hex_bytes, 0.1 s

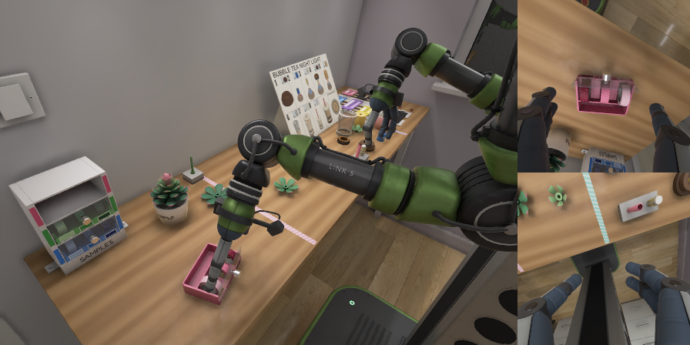R 351 370 713, 10 99 -6, 79 -4 62, 62, tips 0 -40 145, 12 39 147, -12 39 147. L -44 464 371, -17 98 6, -32 0 -95, 126, tips 0 75 146, 12 -74 147, -12 -74 147. Base. Camera 1354, 2 58 82, 100 -4 0

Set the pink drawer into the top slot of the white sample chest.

80080080080080080081A80080080080080080080080080080780D851800800800000800800800800800800800800800800800800
